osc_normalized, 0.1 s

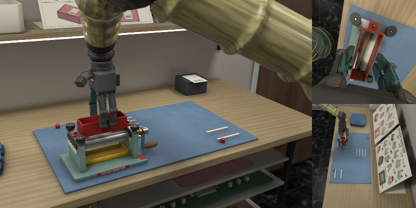R 524 -703 155, 0 0 -100, 23 -97 0, 62. Base. Camera 653 220 562, -28 -89 -37, -96 29 3

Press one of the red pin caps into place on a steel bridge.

[0.002, -0.009, 0.064, 0.000, 0.000, 0.000, -0.10, 0.000, 0.000, 0.000]
